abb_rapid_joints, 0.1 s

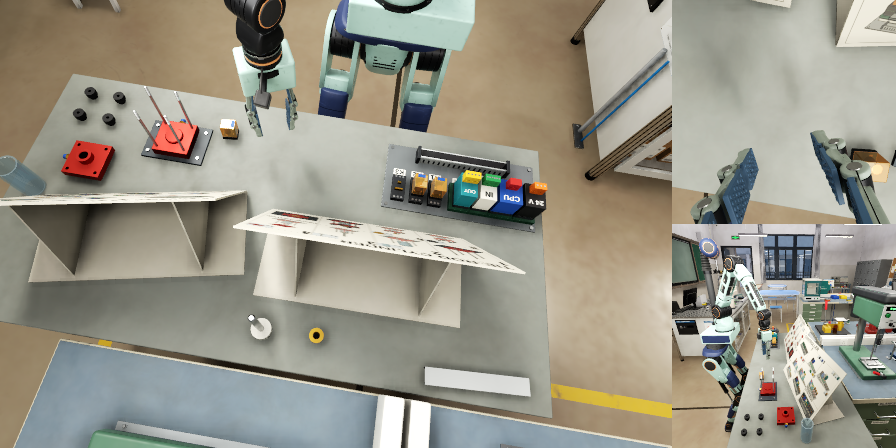R joints 32 25 -2 124 1 31 -61, 359 -216 107, 0 0 -100, 44 -90 0, 57. Torso joints 384. Base. Camera 846 -40 778, -39 -1 -92, -16 99 5
MoveAbsJ [32.0,25.3,-1.5,123.5,1.3,31.5,-60.9], vmax, fine, tool0;
g_MoveTo 56.8;
Set_torso [383.6];
Set_base [0.0,0.0,0.0];

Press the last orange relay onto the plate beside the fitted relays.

MoveAbsJ [36.8,29.5,-4.5,117.7,3.2,33.3,-59.3], vmax, fine, tool0;
Set_base [-0.1,0.2,0.0];
